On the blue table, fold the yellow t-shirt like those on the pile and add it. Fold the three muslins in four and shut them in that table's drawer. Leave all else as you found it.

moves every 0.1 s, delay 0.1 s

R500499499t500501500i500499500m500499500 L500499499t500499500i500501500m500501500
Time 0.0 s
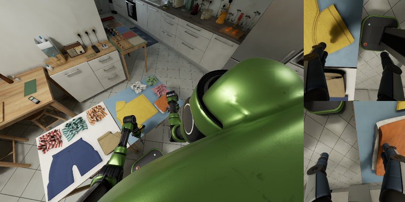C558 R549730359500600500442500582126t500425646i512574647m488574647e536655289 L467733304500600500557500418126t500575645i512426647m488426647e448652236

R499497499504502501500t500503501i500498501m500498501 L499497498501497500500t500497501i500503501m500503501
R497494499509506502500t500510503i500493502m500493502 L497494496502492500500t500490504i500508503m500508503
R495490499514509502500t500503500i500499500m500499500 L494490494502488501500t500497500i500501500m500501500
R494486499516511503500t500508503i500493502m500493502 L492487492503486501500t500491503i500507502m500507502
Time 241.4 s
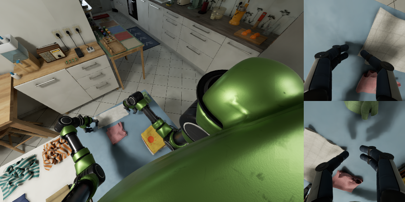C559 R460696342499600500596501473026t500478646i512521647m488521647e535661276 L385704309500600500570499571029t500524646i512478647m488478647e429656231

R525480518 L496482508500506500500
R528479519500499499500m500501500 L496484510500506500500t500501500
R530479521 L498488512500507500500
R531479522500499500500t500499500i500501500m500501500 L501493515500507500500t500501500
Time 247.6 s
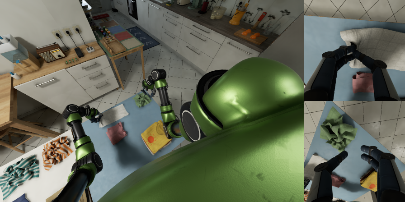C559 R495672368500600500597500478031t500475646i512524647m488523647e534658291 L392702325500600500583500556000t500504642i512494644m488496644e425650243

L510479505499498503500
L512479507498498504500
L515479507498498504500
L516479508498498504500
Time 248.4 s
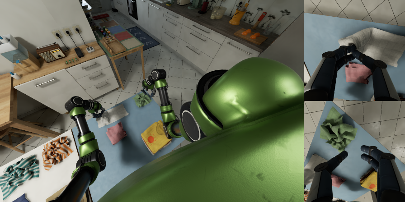C559 R495672368500600500597500478031t500475646i512524647m488523647e534658291 L399690329493600496580508560000t500504642i512494644m488496644e429650246

L504495501
L502498500500500501500i500505498
hold
hold
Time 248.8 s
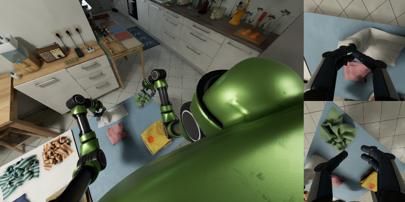C559 R495672368500600500597500478031t500475646i512524647m488523647e534658291 L401688330491599495579510561000t500504642i512494644m488496644e430650247

hold
hold
L497503497501501499500t500493497i500507497m500506498
L493507495501502497500t500486492i500513494m500511495
L489512492502502496500t500485491i500514493m500512494
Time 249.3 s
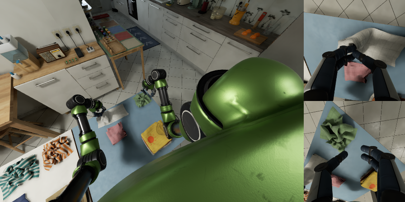C559 R495672368500600500597500478031t500475646i512524647m488523647e534658291 L401688330491600495579510560000t500503641i512495644m488496644e430650246

L486515490502502496500t500485492i500515493m500512494
L484517489502502496500
L484518489503502496500m500512494
L484518490503502496500t500507505i500497503m500497503
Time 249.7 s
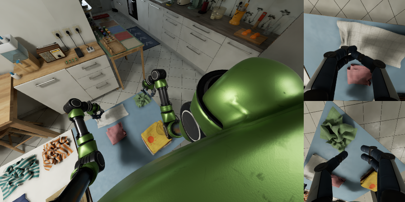C559 R495672368500600500597500478031t500475646i512524647m488523647e534658291 L396693327496600498581505558000t500501640i512497644m488497644e428650245

L486518490502502496500t500505505i500499503m500499503
L488517492501502498500t500504504i500497502m500498502
L490516493501502499500t500494497i500507497m500506497
L492515494501502500500t500486492i500513494m500512494
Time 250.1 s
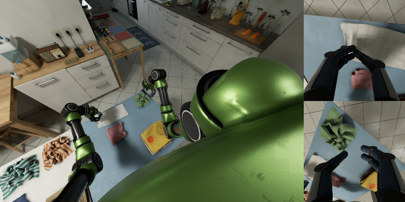C559 R495672368500600500597500478031t500475646i512524647m488523647e534658291 L392699325500600500582500557000t500505645i512495647m488495646e425650243

L495510496t500493496i500508497m500507497
L498505497500501500500t500501501i500501500m500501500
Lt500501501
hold
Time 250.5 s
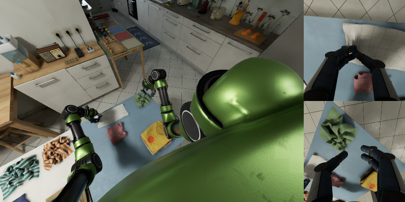C559 R495672368500600500597500478031t500475646i512524647m488523647e534658291 L390703324500600500583500555000t500504644i512497646m488497646e425650242

hold
L500499499t500504500i500496500m500496500
Lt500515501i500485501m500485501
L499499499500501500500t500524502i500477501m500480501
L498499498t500522501i500479500m500479501
L498499498i500485500m500485500
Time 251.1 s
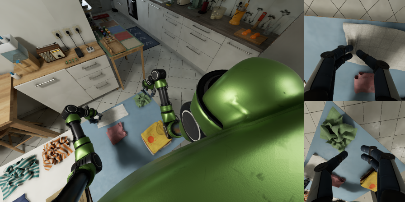C559 R495672368500600500597500478031t500475646i512524647m488523647e534658291 L390703324500600500584500555015t500517645i512485647m488485647e425650243

L498499498500501500500
L498498498
hold
hold
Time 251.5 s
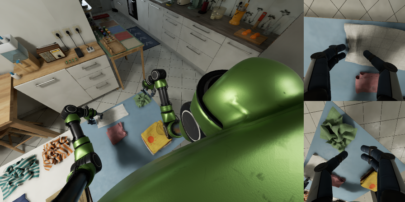C559 R495672368500600500597500478031t500475646i512524647m488523647e534658291 L389702323500600500584500554043t500531646i512471647m488471647e424650243

L500499499
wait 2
L501503499t500501500m500499500
L501507500i500499500
L502510500
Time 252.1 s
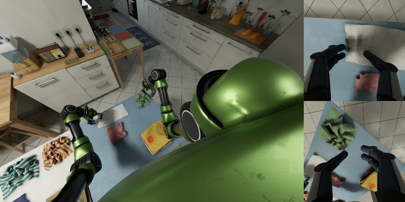C559 R495672368500600500597500478031t500475646i512524647m488523647e534658291 L389703323500600500584500554044t500531646i512470647m488470647e424650243

L502511500
L501510500
L501509499
L500506499
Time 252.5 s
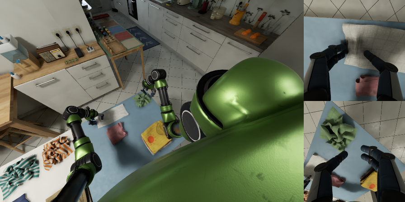C559 R495672368500600500597500478031t500475646i512524647m488523647e534658291 L390707323500600500584500554045t500532646i512470647m488470647e424650243

L500505499t500499500i500501500m500501500
L502503500t500496499i500504499m500503499
L503502501t500492499i500506499m500506499
L504502501t500489497i500509498m500508498
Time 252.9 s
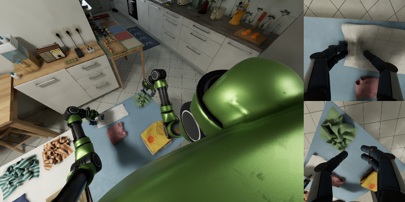C559 R495672368500600500597500478031t500475646i512524647m488523647e534658291 L390708324500600500584500554042t500530645i512471646m488471646e424650243

L503502501t500493498i500506499m500505499
L503501500t500492498i500507499m500507499
L503500500t500494499i500506499m500506499
L503500500t500494499i500506499
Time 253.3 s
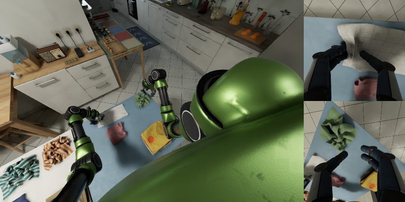C559 R495672368500600500597500478031t500475646i512524647m488523647e534658291 L391708324500600500584500554025t500520643i512479645m488478645e424650243

L503500501t500495500i500505500m500505500
L503500501t500496500i500504500m500504500
L503499501t500496500i500504500m500504500
L503500500t500496499i500505499m500505499
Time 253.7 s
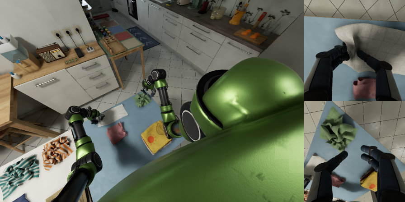C559 R495672368500600500597500478031t500475646i512524647m488523647e534658291 L391708325500600500584500554013t500514642i512484645m488484645e425650243

L503500500
Lt500497500i500504500m500504500
L503499501t500497500i500503500m500503500
Li500503500m500503500
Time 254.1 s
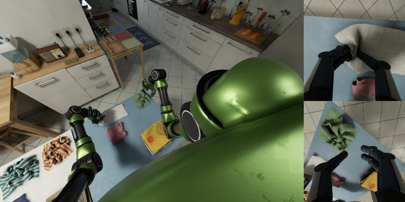C559 R495672368500600500597500478031t500475646i512524647m488523647e534658291 L392708325500600500584500554006t500511642i512488644m488487644e425650243

L503499501t500497499i500504499m500504499
Lt500497499
L502499500
L502499500t500498500i500502500m500502500
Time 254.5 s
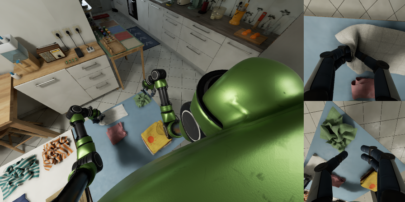C559 R495672368500600500597500478031t500475646i512524647m488523647e534658291 L393708326500600500584500554000t500508641i512491644m488491644e425650244

L502499500t500498500i500502500m500502500
L502499501i500502500
L502499501t500497500i500503500m500503500
L502499500i500503499m500503499
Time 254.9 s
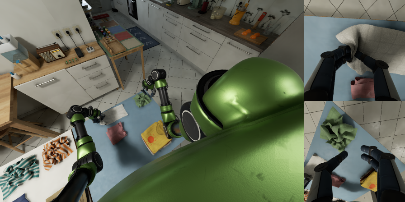C559 R495672368500600500597500478031t500475646i512524647m488523647e534658291 L394708326500600500584500554000t500507642i512492644m488491644e426650244

Lt500497499i500503499m500504499
Lt500496499i500504499m500504499
Lm500504499
hold
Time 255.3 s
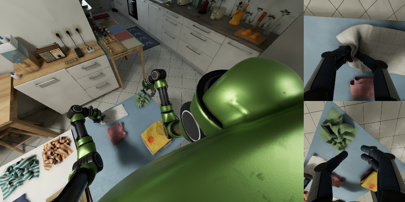C559 R495672368500600500597500478031t500475646i512524647m488523647e534658291 L394708326500600500584500554000t500506643i512493645m488493645e426650244

Li500505499m500504499
Lt500496498i500505498
Lt500495498m500505498
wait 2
L501496500
L502492500
L503486501
L504483501500499500500
L505481501
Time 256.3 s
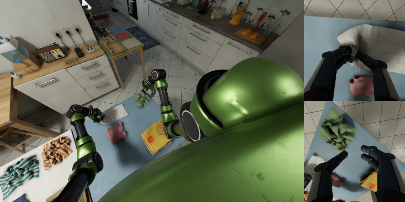C559 R495672368500600500597500478031t500475646i512524647m488523647e534658291 L394706326500600500584500554000t500506643i512493645m488493645e426650244

L506480501
L507479503499499502500
L509479504498498503500
L512478506497498505500
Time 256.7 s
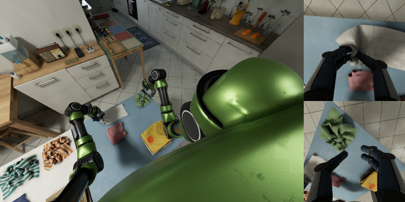C559 R495672368500600500597500478031t500475646i512524647m488523647e534658291 L396700327500600500584500555000t500506643i512493645m488493645e427650244

L514478507497498505500
L516480508497498505500
L516483508497498505500
L516486509497499506500
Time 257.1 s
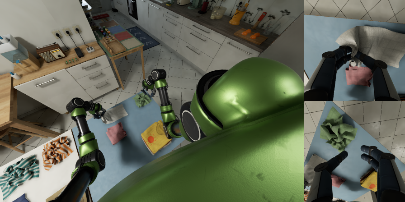C559 R495672368500600500597500478031t500475646i512524647m488523647e534658291 L400693330494600496582507557000t500506643i512493645m488493645e429650246

L516489509497500506500
L517491509497500506500
L517492509496501506500
L518493509496501507500
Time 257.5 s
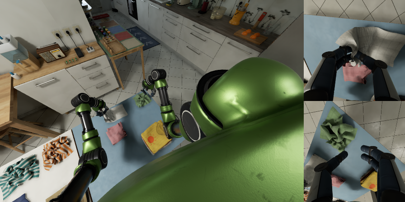C559 R495672368500600500597500478031t500475646i512524647m488523647e534658291 L405689333488599493581514557000t500506643i512493645m488493645e431649249

L518495509496501507500
L518496509497501507500
L518497509497500506500
L518499509496501506500
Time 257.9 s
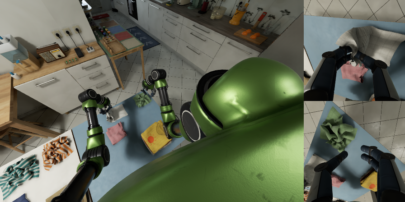C559 R495672368500600500597500478031t500475646i512524647m488523647e534658291 L411687336480597488580523555000t500506643i512493645m488493645e434648252

L519501510495501507500
L520503510495502508500
L520505511495501508500
L520507510495501507500
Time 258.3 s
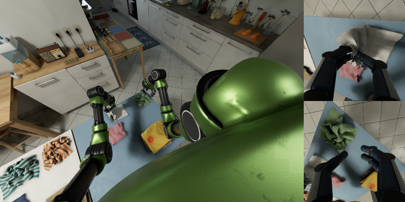C559 R495672368500600500597500478031t500475646i512524647m488523647e534658291 L417688339472595483578532553000t500506643i512493645m488493645e438646256

L520508510495501507500
L518509509496502507500
L517510508496502508500
L516511508496502507500
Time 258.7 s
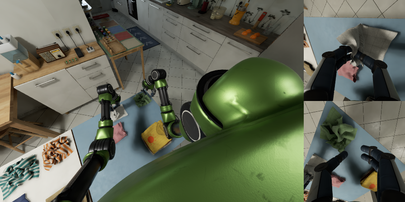C559 R495672368500600500597500478031t500475646i512524647m488523647e533658291 L423690343464591478576542550000t500506643i512493645m488493645e442643261

L516512508496501505500
L515514507497501504500
L514516506497501504500
L513517505497502504500
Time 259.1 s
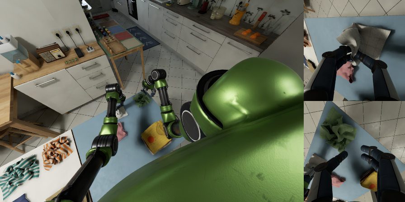C559 R495672368500600500597500478031t500475646i512524647m488523647e533658291 L428694346457587475574550546000t500506643i512493645m488493645e445640265

L512516505497502504500
L510514504497502504500
L508511504497501504500
L505507502
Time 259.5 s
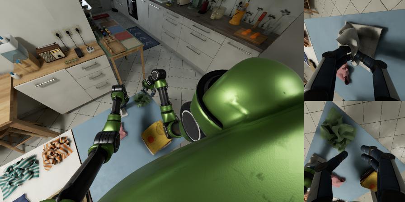C559 R495672368500600500597500478031t500475646i512524647m488523647e533658291 L432700348453584472572555543000t500506643i512493645m488493645e448637269

hold
hold
hold
hold
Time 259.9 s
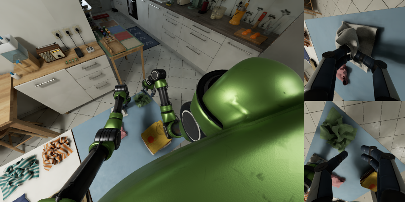C559 R495672368500600500597500478031t500475646i512524647m488523647e533658291 L433702349451582471571557541000t500506643i512493645m488493645e449635271

hold
L497493497502500497500
L493485495504499494500
L488477493506499492500
L485471491507499491500
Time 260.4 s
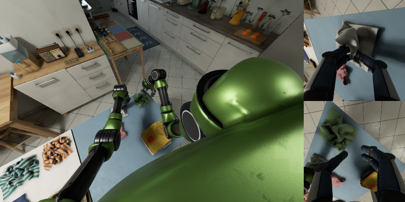C559 R495672368500600500597500478031t500475646i512524647m488523647e533658291 L432700348453584472572555542000t500506643i512493645m488493645e448637270

L483468490507499491500
L482466489506498490500
L482466490506498490500
L482467490506499491500
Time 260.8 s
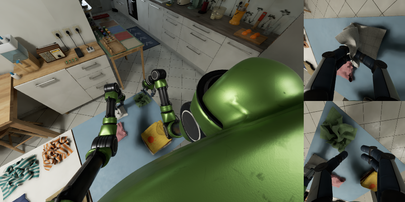C559 R495672368500600500597500478031t500475646i512524647m488523647e534658291 L428691346462590478577543547000t500506643i512493645m488493645e444641264

L482469490506499492500
L482472489505499493500
L482473489505498493500
L482475489505498493500
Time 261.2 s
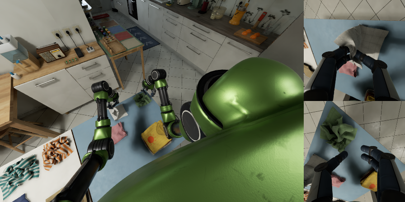C559 R495672368500600500597500478031t500475646i512524647m488523647e534658291 L422681343472595484580532551000t500506643i512493645m488493645e439644260

L482476489506498493500
L482477489506498493500
L482477489506499493500
L483477490505499493500
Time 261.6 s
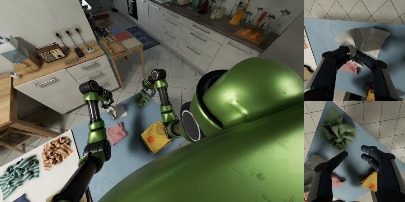C559 R495672368500600500597500478031t500475646i512524647m488523647e534658291 L416673340480597490581522555000t500506643i512493645m488493645e435645258

L483477490505499494500
L485478490505498494500
L485478491505498495500
L486478491504498496500
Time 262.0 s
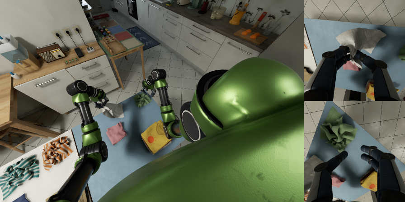C559 R495672368500600500597500478031t500475646i512524647m488523647e534658291 L411665337487599496581513557000t500506643i512493645m488493645e431645256

L487477491503498497500
L487477491502498497500
L487478491502498497500
L487479492502498497500
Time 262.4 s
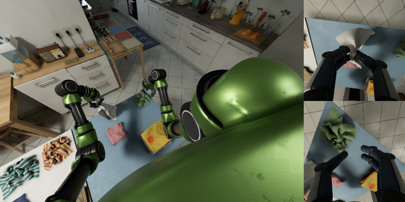C559 R495672368500600500597500478031t500475646i512524647m488523647e534658291 L407659335491600500581507559000t500506643i512493645m488493645e428644256

L489480492502498497500
L490482493502499498500
L492484494502499498500
L493487494502499498500
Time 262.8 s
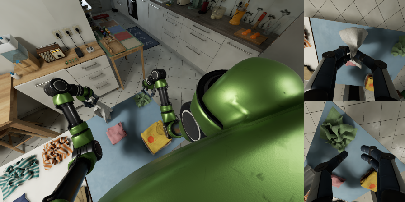C559 R495672368500600500597500478031t500475646i512524647m488523647e534658291 L403652333495600502579502561000t500506643i512493645m488493645e424643256

hold
L498496497501499499500
hold
hold
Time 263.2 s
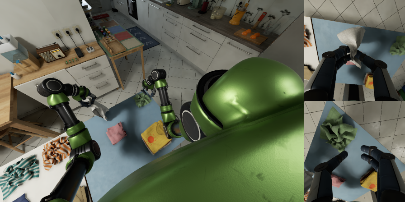C559 R495672368500600500597500478031t500475646i512524647m488523647e534658291 L401649332497600504579500562000t500506643i512493645m488493645e423642256

hold
hold
L503503500
L507506502499500501500
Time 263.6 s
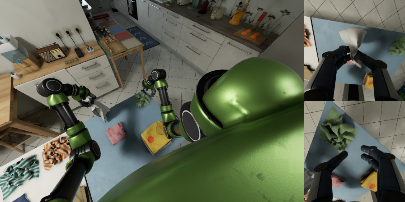C559 R495672368500600500597500478031t500475646i512524647m488523647e534658291 L401649332497600504578500562000t500506643i512493645m488493645e423642256

L511511504499500502500
L514513505499500503500
L515516506
L517517507499500502500
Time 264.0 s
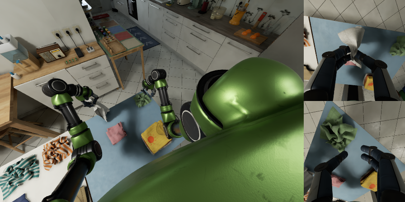C559 R495672368500600500597500478031t500475646i512524647m488523647e534658291 L403651333496600503578501562000t500506643i512493645m488493645e425643256

L517518507498500502500
L517518506497500503500
L516519507497500503500
L517520507497501503500
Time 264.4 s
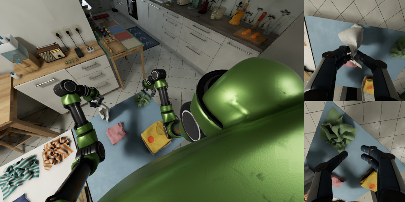C559 R495672368500600500597500478031t500475646i512524647m488523647e534658291 L409658336493600501578505562000t500506643i512493645m488493645e429645255

L517521508498501503500
L518521507497501503500
L518521508
L518520508497500502500
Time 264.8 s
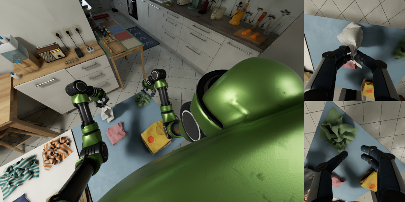C559 R495672368500600500597500478031t500475646i512524647m488523647e534658291 L415665338489599497579510561000t500506643i512493645m488493645e432646255

L518519508497500502500
L519518508497501503500
L519517509497501503500
L520517509497501503500
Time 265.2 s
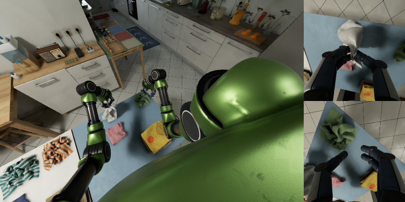C559 R495672368500600500597500478031t500475646i512524647m488523647e534658291 L420671341487599494579514560000t500506643i512493645m488493645e436646257

L520516510498501503500
L520515510498501503500
L519514509498500502500
L519513509497500502500
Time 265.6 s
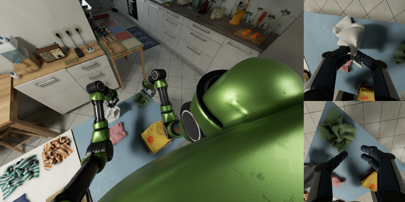C559 R495672368500600500597500478031t500475646i512524647m488523647e534658291 L427677345483598491579519559000t500506643i512493645m488493645e439645258

L519512509497500502500
L519511509498501502500
L519510510499501502500
L519509510499501502500
